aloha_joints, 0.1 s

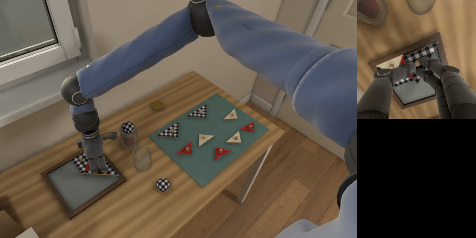R joints 83 41 -110 93 -66 -6 7, 756 -280 825, -1 0 -100, -70 71 1, 2, tips 0 -13 176, 15 15 178, -15 9 177. Torso joints 830. Camera 266 100 1691, 29 -63 -72, -88 -47 6
[1.447, 0.718, -1.922, 1.631, -1.148, -0.110, 0.122, 0.02, 0.000, -0.013, 0.176, 0.015, 0.015, 0.178, -0.015, 0.009, 0.177, 0.830]

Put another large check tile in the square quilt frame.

[1.439, 0.721, -1.922, 1.630, -1.136, -0.120, 0.117, 0.00, 0.000, -0.010, 0.175, 0.015, 0.010, 0.176, -0.015, 0.009, 0.177, 0.830]
